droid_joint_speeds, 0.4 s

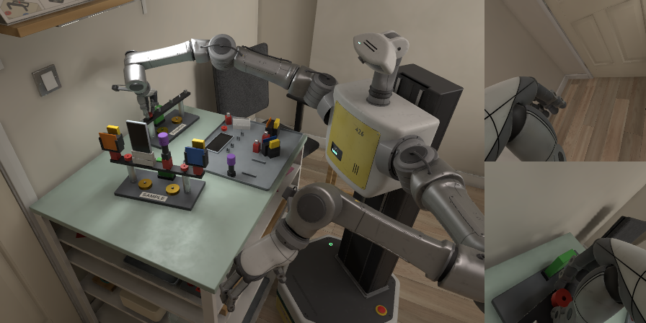R joints 98 64 -121 40 -85 90 -74, 666 -630 140, 1 0 -100, -45 -89 -1, 21, tips 15 31 134, 27 68 135, 6 69 135, -11 44 64. L joints 66 86 -48 127 72 -76 60, 604 339 233, 0 0 -100, -100 0 0, 104, tips 9 10 133, 25 -112 135, 6 -113 135, -11 -113 131. Torso joints 626. Base. Camera 784 713 872, -30 -74 -61, -93 38 0

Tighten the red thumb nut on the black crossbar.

[0.25, 0.35, -0.12, 0.72, -0.24, -0.62, -0.49, 0.74, -0.002, -0.013, 0.000, -0.001, 0.011, 0.001, 0.000, 0.010, 0.001, 0.000, 0.000, 0.000, 0.00, 0.00, 0.00, 0.00, 0.00, 0.00, 0.00, 0.00, 0.000, 0.000, 0.000, 0.000, 0.000, 0.000, 0.000, 0.000, 0.000, 0.000, 0.000, 0.000, 0.000, 0.000, 0.000, 0.000]
